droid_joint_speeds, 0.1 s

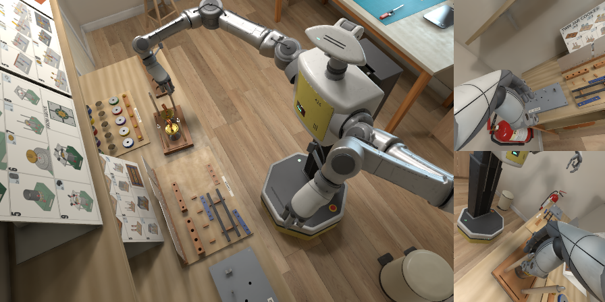R joints 79 82 -80 73 140 -89 -96, 583 -498 1034, 0 0 -100, -21 98 0, 18, tips 16 34 134, 25 68 135, 6 68 135, -11 43 71. L joints 46 115 -7 144 100 -81 75, 427 361 1254, 0 0 -100, -96 -27 0, 35, tips 14 -25 134, 26 -77 136, 7 -77 135, -11 -43 71. Torso joints 726. Base. Camera 659 554 2061, -15 -50 -85, -90 42 -8

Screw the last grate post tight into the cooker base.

[0.00, -0.02, 0.00, -0.02, 0.00, -0.01, 0.00, 0.83, 0.000, 0.000, 0.000, 0.000, 0.000, 0.000, 0.000, 0.000, 0.000, 0.000, 0.000, 0.000, -0.02, -0.03, 0.02, -0.01, -0.02, -0.03, 0.00, 0.66, 0.000, 0.000, 0.000, 0.000, 0.000, 0.000, 0.000, 0.000, 0.000, 0.000, 0.000, 0.000, 0.000, 0.000, 0.000, 0.00]
